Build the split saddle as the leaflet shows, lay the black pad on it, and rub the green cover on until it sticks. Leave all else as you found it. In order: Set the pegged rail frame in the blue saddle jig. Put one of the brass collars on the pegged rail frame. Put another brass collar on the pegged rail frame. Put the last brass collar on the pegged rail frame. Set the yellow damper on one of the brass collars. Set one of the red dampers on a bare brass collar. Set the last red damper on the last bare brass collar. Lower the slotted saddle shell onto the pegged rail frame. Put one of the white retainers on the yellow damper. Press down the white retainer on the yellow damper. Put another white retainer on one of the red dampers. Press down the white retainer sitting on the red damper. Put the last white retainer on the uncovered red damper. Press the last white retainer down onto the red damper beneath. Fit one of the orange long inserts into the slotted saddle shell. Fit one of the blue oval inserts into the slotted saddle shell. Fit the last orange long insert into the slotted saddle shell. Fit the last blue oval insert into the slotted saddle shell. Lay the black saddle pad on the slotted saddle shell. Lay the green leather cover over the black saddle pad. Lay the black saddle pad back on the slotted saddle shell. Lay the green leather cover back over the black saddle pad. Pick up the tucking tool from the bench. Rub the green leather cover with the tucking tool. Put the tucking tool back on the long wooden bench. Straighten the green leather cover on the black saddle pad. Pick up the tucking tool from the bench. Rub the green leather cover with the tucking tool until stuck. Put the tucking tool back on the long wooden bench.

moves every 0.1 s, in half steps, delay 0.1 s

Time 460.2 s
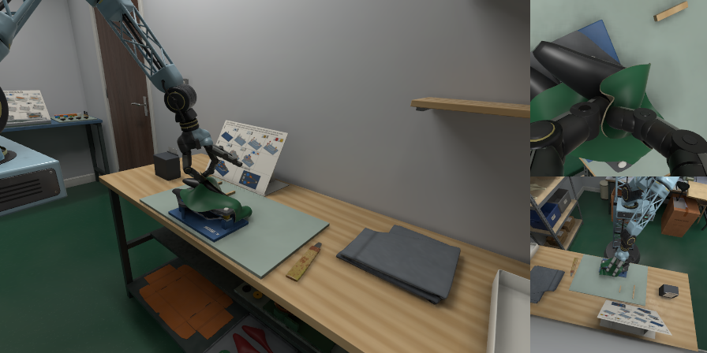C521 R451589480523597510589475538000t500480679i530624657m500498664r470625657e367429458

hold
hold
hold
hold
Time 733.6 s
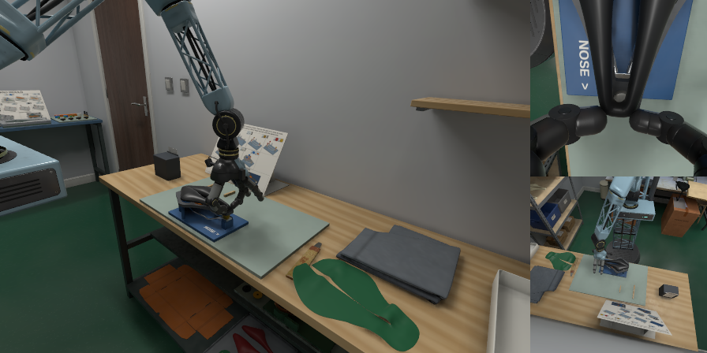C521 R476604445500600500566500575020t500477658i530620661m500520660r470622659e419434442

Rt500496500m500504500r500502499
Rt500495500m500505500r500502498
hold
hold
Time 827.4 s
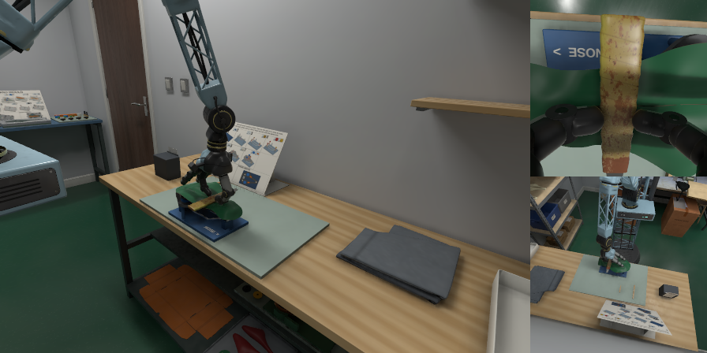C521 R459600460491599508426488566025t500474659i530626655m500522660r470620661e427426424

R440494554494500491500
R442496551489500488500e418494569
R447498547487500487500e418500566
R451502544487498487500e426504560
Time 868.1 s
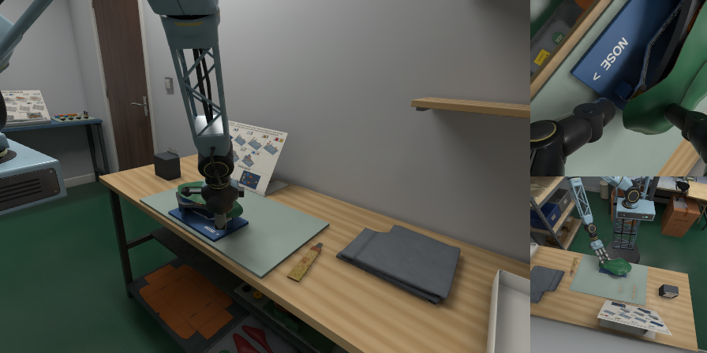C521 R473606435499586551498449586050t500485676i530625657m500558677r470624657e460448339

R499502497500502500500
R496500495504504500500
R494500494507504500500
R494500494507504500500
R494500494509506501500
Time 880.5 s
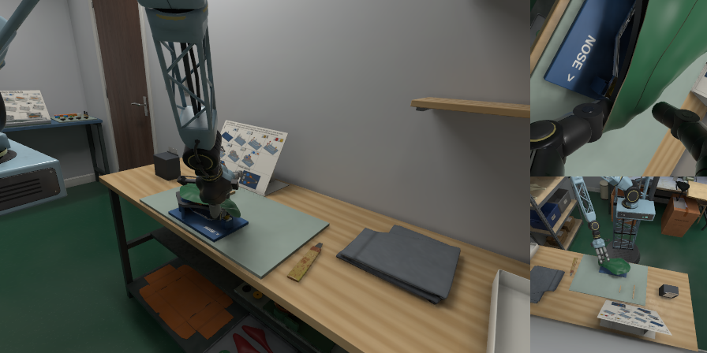C521 R472600438509583556513444582038t500485676i530625657m500546678r470624657e458448334

R493496462
R491486459
R492470464
R493458474
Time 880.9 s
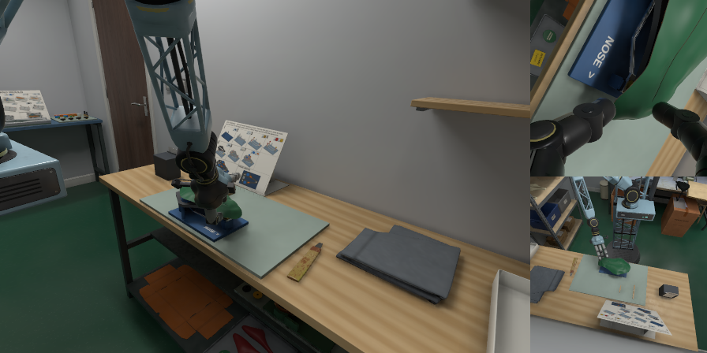C521 R471597430509583556513444582038t500485676i530625657m500546678r470624657e453445326

R494470487
hold
hold
hold
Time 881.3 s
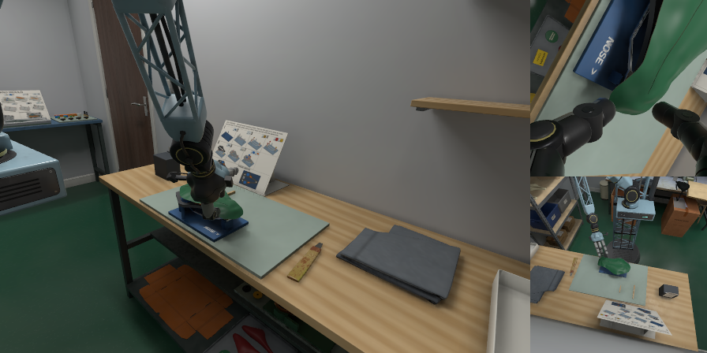C521 R470593428509583556513444582038t500485676i530625657m500546678r470624657e449441325

hold
hold
hold
hold
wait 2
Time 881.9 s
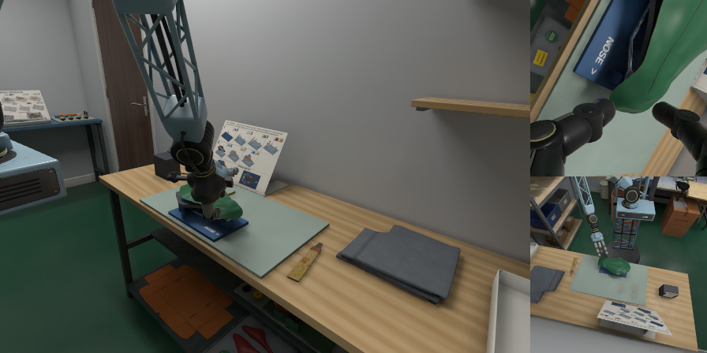C521 R470593428509583556513444582038t500485676i530625657m500546678r470624657e449441325

R500494500
R498472503500504500500
R493450507500508500500
R485446516503518499500
R480454528503530499500
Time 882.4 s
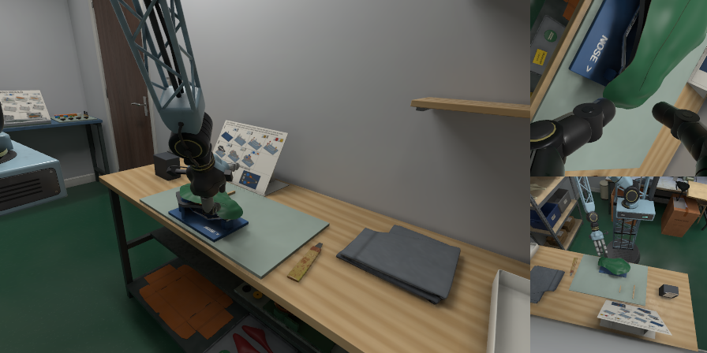C521 R469586429511583555516444581038t500485676i530625657m500546678r470624657e443433327

R477464533503536499500e481468530
R473470539503536499500
R477480533503528499500
R488490519501514498500
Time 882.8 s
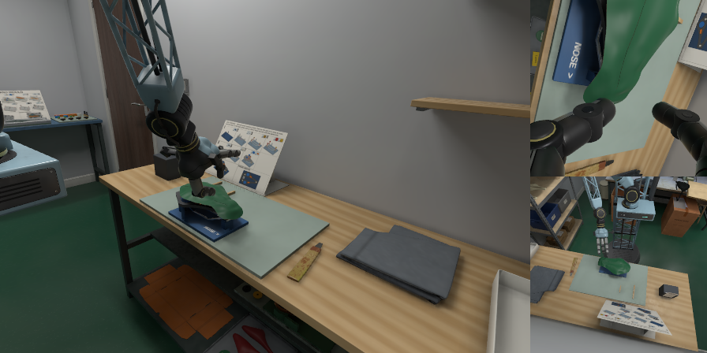C521 R464578436525581552536442573038t500485676i530625657m500546678r470624657e440427335

hold
R500500500
hold
hold
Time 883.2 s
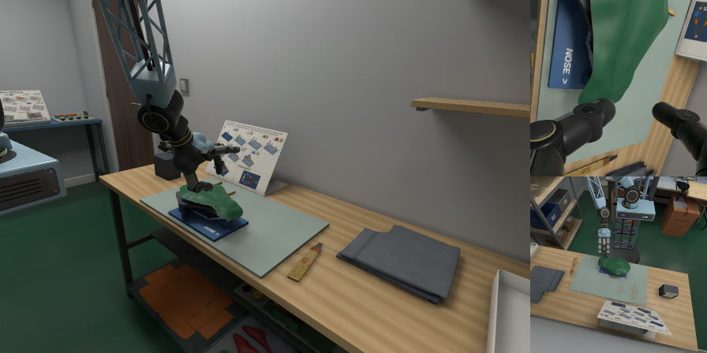C521 R463578438528581552539441571038t500485676i530625657m500546678r470624657e440427336

R503500507493504503500
R509500513487506506500
R509500520485508509500
R508498517485508509500
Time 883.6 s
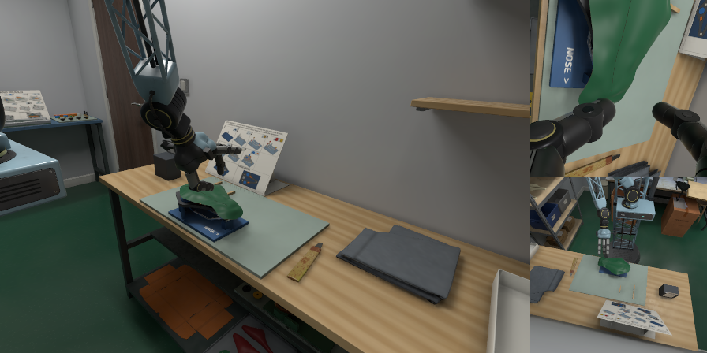C521 R465578440527585546542447573038t500485676i530625657m500546678r470624657e437420349

R509498513486508508500e464460593
R506498513490506505500e467470581
R505500510490506505500e466472580
R505498510490506505500
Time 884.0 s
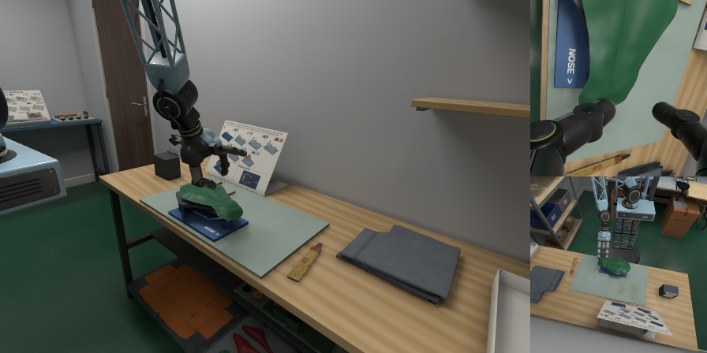C521 R466578442524590538549455575038t500485676i530625657m500546678r470624657e430413367

R504500509492506505500
R502500508493504503500
R503498507493504503500
R502500508493504503500
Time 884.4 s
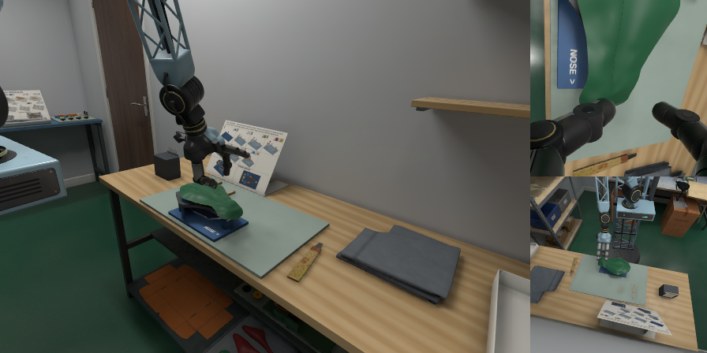C521 R467578444522592532553461575038t500485676i530625657m500546678r470624657e424410380

R500502507495504504500
R502502504495504504500
R504498505493504503500
R501498510493504503500
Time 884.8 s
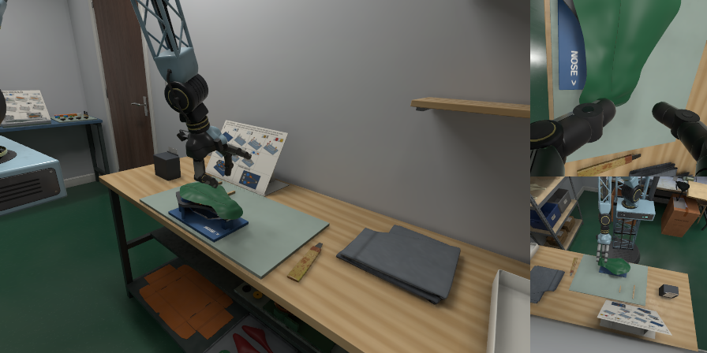C521 R468578445520594528557465575038t500485676i530625657m500546678r470624657e418409391

R501500510495506504500
R502502508495506504500
R502500508493506503500
R499500509493504503500
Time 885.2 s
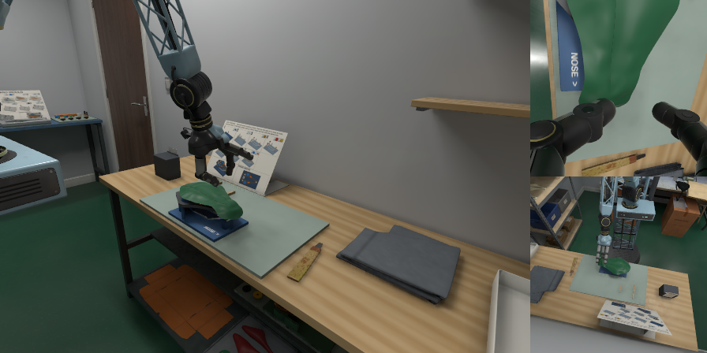C521 R468578447519595524561470573038t500485676i530625657m500546678r470624657e411408403

R499500509495504504500
R503500507495506504500
R501500510493508503500
R498500518492510505500e472508551
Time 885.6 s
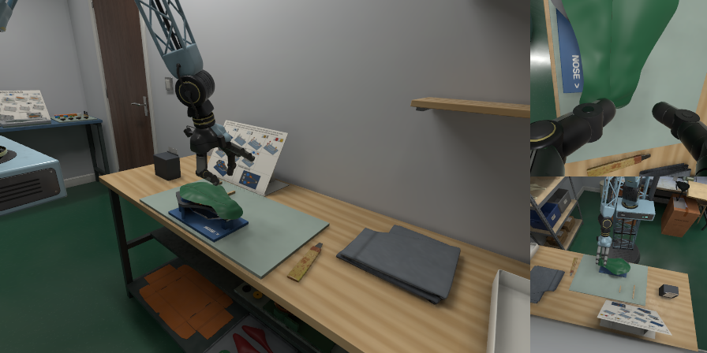C521 R468578449517597520564474572038t500485676i530625657m500546678r470624657e406409412

R498500522491512506500e471510553
R499500521491514506500
R496500521491516506500
R492498523493518507500
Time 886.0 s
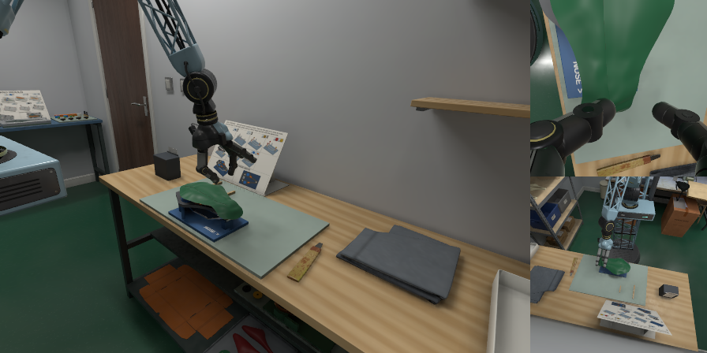C521 R467578453514598513572481567038t500485676i530625657m500546678r470624657e400412423

R491500525493518507500
R489502524494520506500
R488500526494520506500
R486500526497520505500
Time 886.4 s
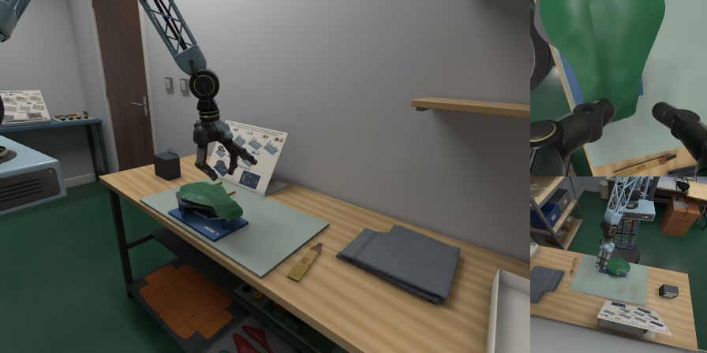C521 R465578458510599507582488556038t500485676i530625657m500546678r470624657e394415433

R485500528497522505500
R483502527497524505500
R482502529498522503500
R482502529499522502500
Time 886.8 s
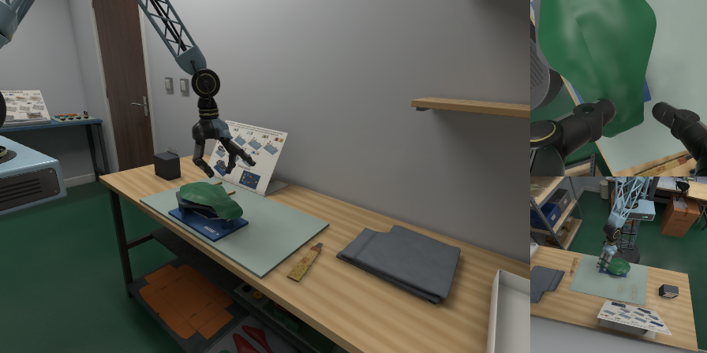C521 R462578464507600503591493542038t500485676i530625657m500546678r470624657e389418440

R478502527499524502500
R477502528499526502500
R477502528500524500500
R477502525499524497500
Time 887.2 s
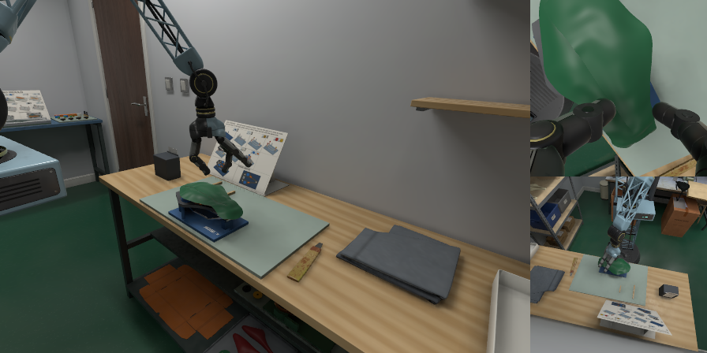C521 R457578471506600502597494524038t500485676i530625657m500546678r470624657e383420445

R475504524500524496500
R474504526500524496500
R475504524500524496500
R475504524500522493500
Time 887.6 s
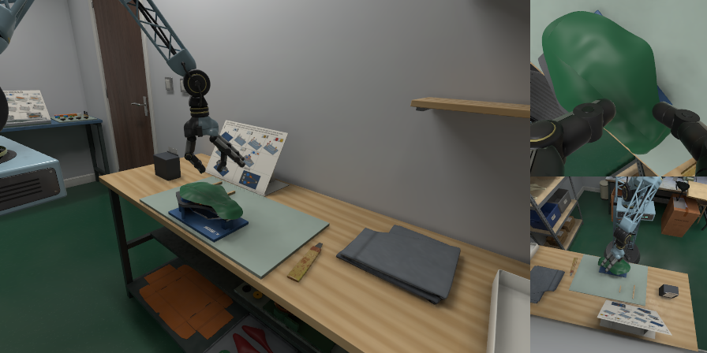C521 R452579476509600501599491506038t500485676i530625657m500546678r470624657e374422449

R476504523500522493500
R474504522500522493500
R474506522499522490500
R474506522498520489500
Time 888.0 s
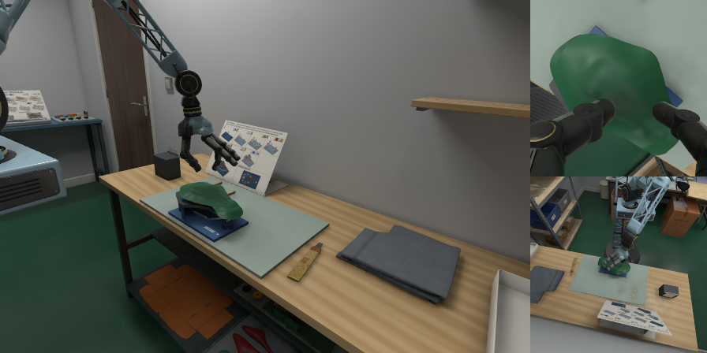C521 R447580481514599499598486489038t500485676i530625657m500546678r470624657e363426454

R473506521498520489500e429530530
R475506520498520489500e427534529
R477506518498520489500e427538529
R477506518496518488500e426540527
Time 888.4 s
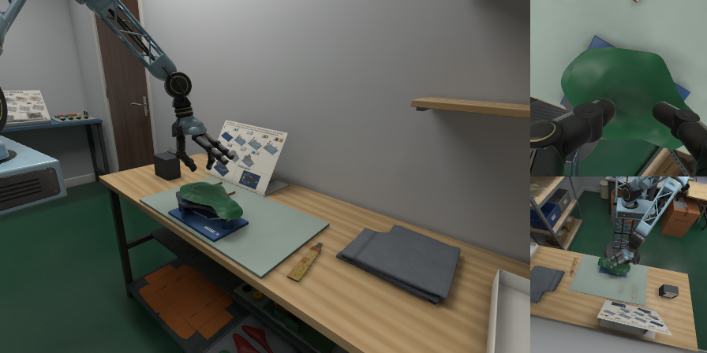C521 R441581485521598494594478474038t500485676i530625657m500546678r470624657e348433461

R478506517496516488500e426544527
R479508515496516488500e426548524
R475510517494520484500e423556525
R469516523491524480500e418564524
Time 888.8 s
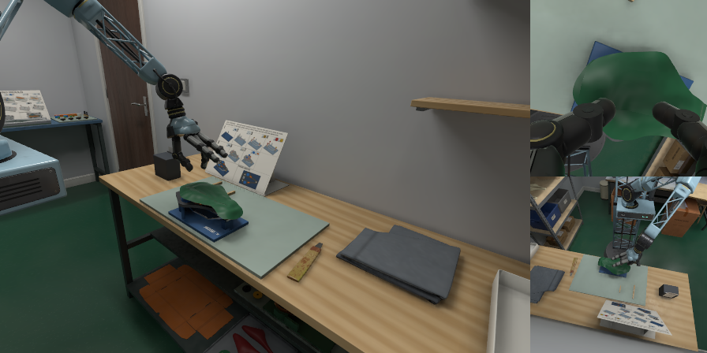C521 R437583489529595488587469463038t500485676i530625657m500546678r470624657e333443466

R466520524488524478500e422574526
R470526521486522477500e423586527
R477526518487518480500e423596527
R481528514488514481500e430600524
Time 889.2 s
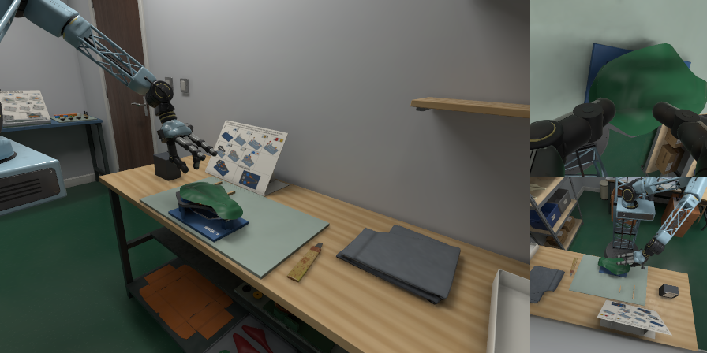C521 R430587493540588474574453452038t500485676i530625657m500546678r470624657e316460471

R484530511487512483500e444594521
R487530509486510484500e453590518
R490530508488508485500
R491530506490506486500
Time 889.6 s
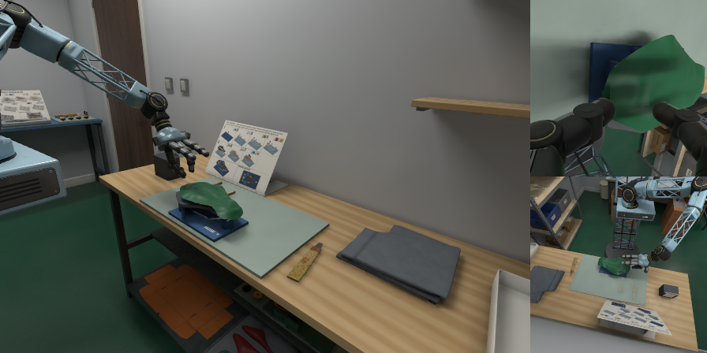C521 R427593496548580463563440451038t500485676i530625657m500546678r470624657e305480475

R492528505491506487500
R495526504490506489500
R495520504492504490500
hold
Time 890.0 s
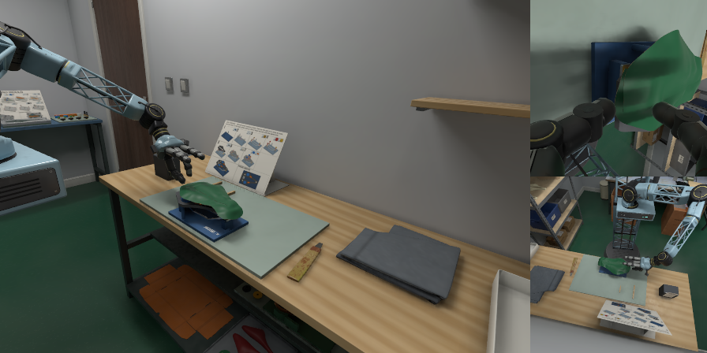C521 R425599497553572455555431453038t500485676i530625657m500546678r470624657e301493477

R498502499
hold
hold
R503504499
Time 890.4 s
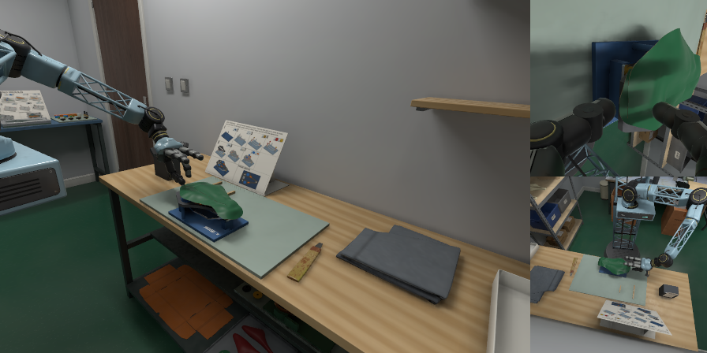C521 R425599497553571454553430453038t500485676i530625657m500546678r470624657e300494477

R505510496
R506512494498500499500
R506512494
R509514494498500499500
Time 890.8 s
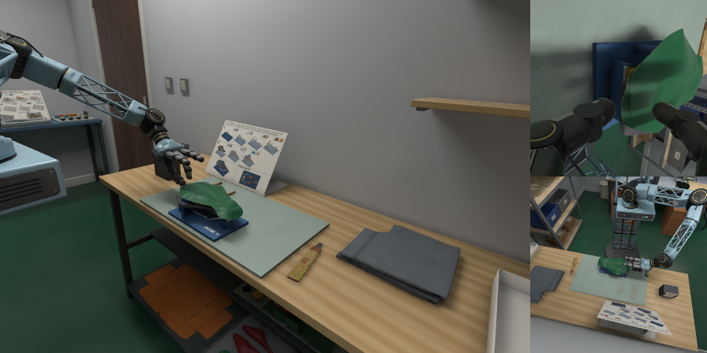C521 R426601496554571454553429454038t500485676i530625657m500546678r470624657e301496478

R514514490497500498500
R517510485
R518506483499500497500
R518498483
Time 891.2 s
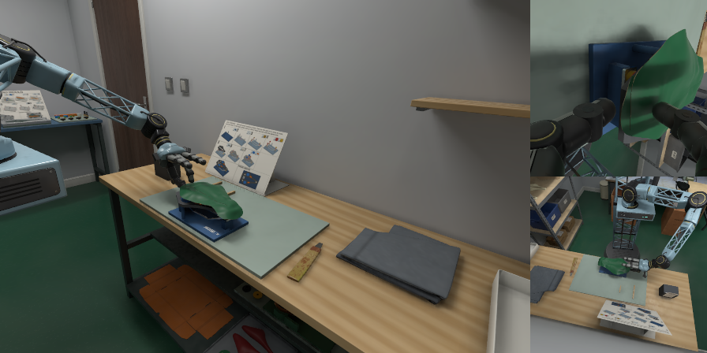C521 R429604493554569452552428455038t500485676i530625657m500546678r470624657e302499479

R516490486502500501500
R509484494504500505500
R504484498506500506500
R502486497506500506500t500501500
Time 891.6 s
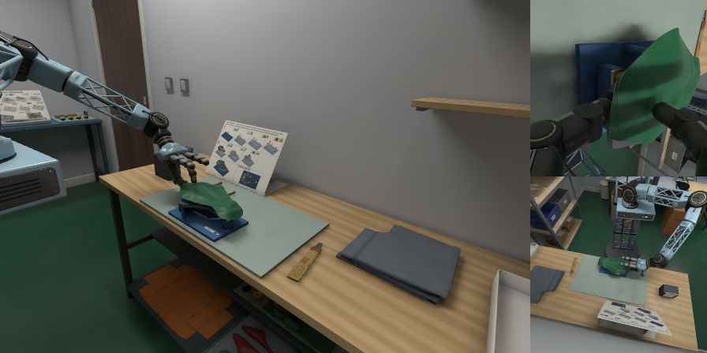C521 R431602491553571454553430453038t500485676i530625657m500546678r470624657e305494479

R502488497504500505500t500502500
R501490498504500505500t500501500
R500494500502500504500
R501496498
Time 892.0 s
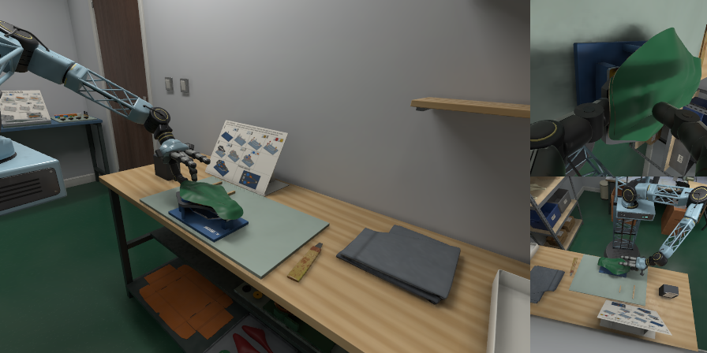C521 R432600491551574456556433451037t500486676i530625657m500546678r470624657e307488479

R501498498502500501500
R500500500
hold
hold
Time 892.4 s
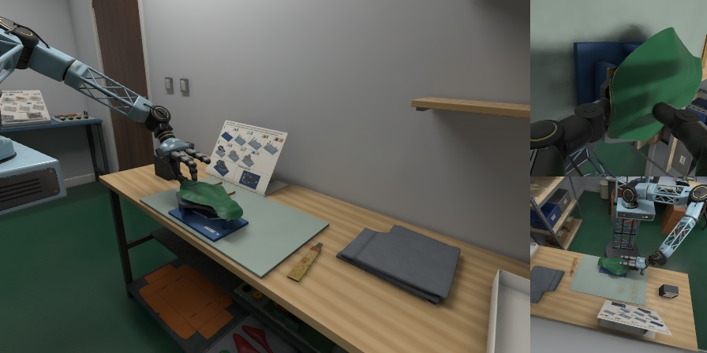C521 R432599491550575457557434451037t500486676i530625657m500546678r470624657e307488479

hold
Rm500489501
Rm500491502
Rm500491502
Rm500490501
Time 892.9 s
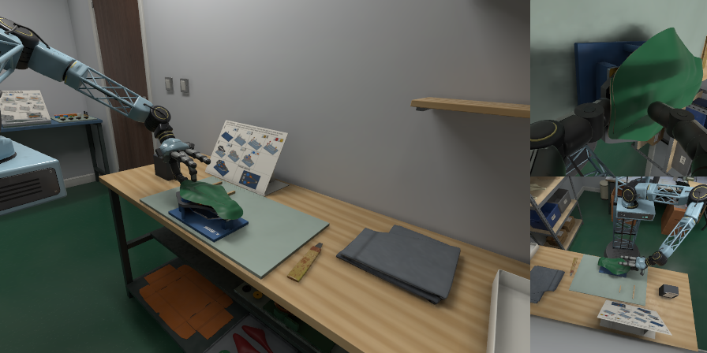C521 R432600491550575457556434451029t500486676i530625657m500538680r470624657e307488479

Rm500488500
Rm500488499
Rm500488498
Rm500488498
